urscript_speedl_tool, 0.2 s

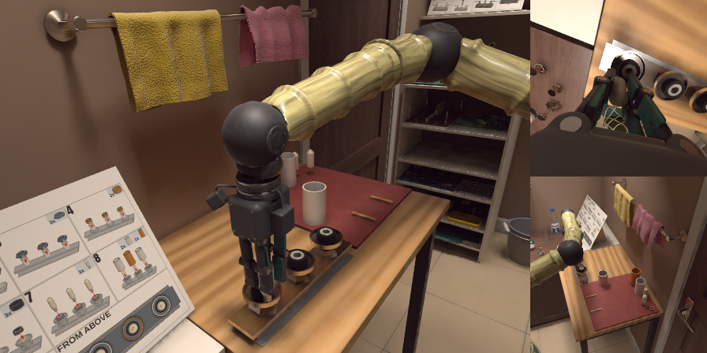R -22 366 439, 0 100 0, 60 0 80, 22. Camera 1315, -2 41 91, 100 6 0

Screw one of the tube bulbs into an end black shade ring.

speedl(in_tool([0.002, -0.003, 0.001, 0.00, 0.00, 2.00]), a=5)
rq_move(227)
